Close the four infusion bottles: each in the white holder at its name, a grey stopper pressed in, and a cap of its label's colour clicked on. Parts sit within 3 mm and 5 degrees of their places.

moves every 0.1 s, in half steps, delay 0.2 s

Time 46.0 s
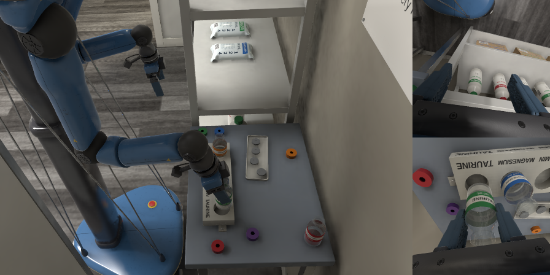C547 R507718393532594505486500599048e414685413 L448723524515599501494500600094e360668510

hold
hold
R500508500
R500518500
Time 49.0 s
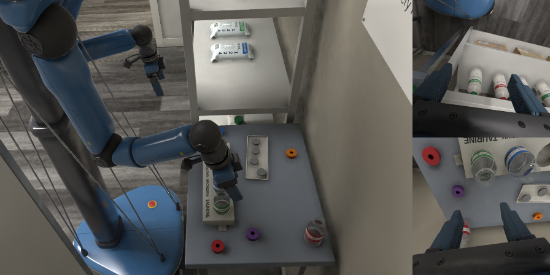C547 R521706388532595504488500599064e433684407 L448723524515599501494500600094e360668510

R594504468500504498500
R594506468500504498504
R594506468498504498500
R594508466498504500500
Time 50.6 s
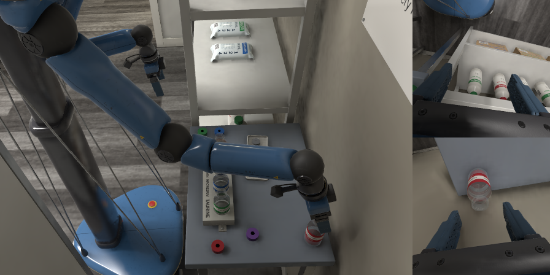C547 R572713370533595501496500600071e476662393 L448723524515599501494500600094e360668510

R500562500
R500562500
R498548500
R498530500
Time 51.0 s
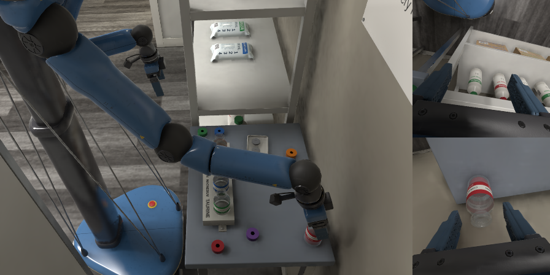C547 R572725370532595501496500600071e477661393 L448723524515599501494500600094e360668510

R500512500
R500502500
hold
R500500500500500500460
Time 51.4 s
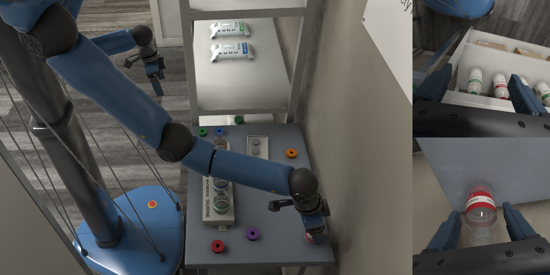C547 R572729370533595501496500600071e477661393 L448723524515599501494500600094e360668510

R500500500500500500460
R500498500500500500460
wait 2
R500500500500500500460
R500500500500500500460
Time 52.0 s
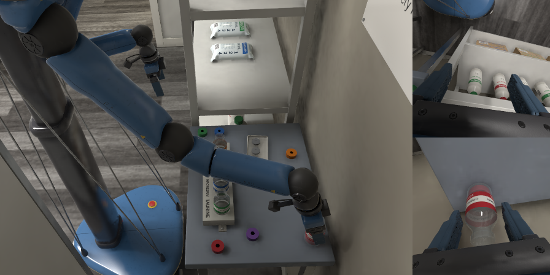C547 R572729370533595501496500600052e477661393 L448723524515599501494500600094e360668510

R500500500500500500490
R500496500500500500490
R500478500500500500490
R498458500
R491450509
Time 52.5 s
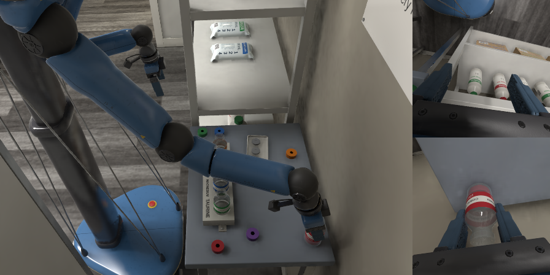C547 R572729370532595501496500600047e477661393 L448723524515599501494500600094e360668510

R481452521
R464460540
R446472557
R435484568
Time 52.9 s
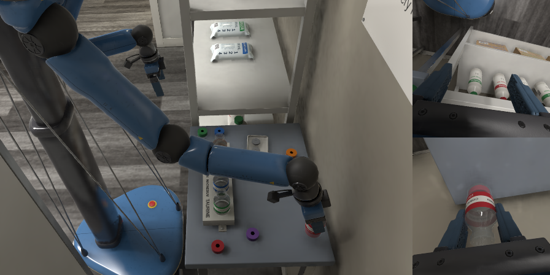C547 R569718373533594501496500600047e471666396 L448723524515599501494500600094e360668510

R432494575
R430498575
R430498575
R430500575
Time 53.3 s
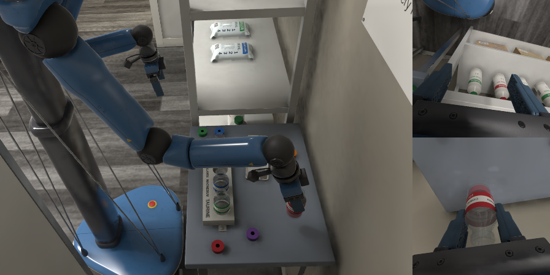C547 R555715388533594501496500600047e457676404 L448723524515599501494500600094e360668510

R430500575
R430498573
R428498574
R428500574
